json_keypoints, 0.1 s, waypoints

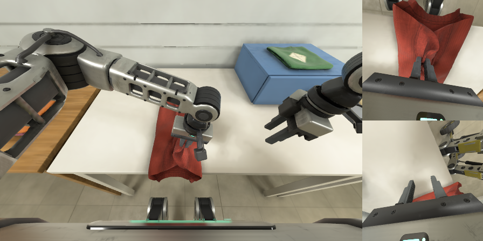R 310 -267 911, 7 19 -98, -93 36 0, 42. L 319 -12 829, 7 20 -98, 14 97 20, 10. Base. Head 0 52. Camera 116 0 1216, 62 0 -78, 0 -100 0
{"right": {"points": [301.6, -289.3, 1028.9, 339.4, -277.6, 911.4, 281.2, -255.5, 911.4]}, "left": {"points": [310.7, -35.4, 945.9, 320.6, 2.7, 831.6, 316.4, -26.6, 825.4]}, "base": [0.0, 0.0, 0.000], "head": [0.001, 0.900]}

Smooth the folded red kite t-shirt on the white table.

{"right": {"points": [301.6, -289.4, 1029.0, 339.3, -277.7, 911.5, 281.2, -255.6, 911.5]}, "left": {"points": [310.6, -33.7, 945.9, 320.3, 2.4, 831.1, 316.8, -22.3, 825.9]}, "head": [-0.002, 0.897]}
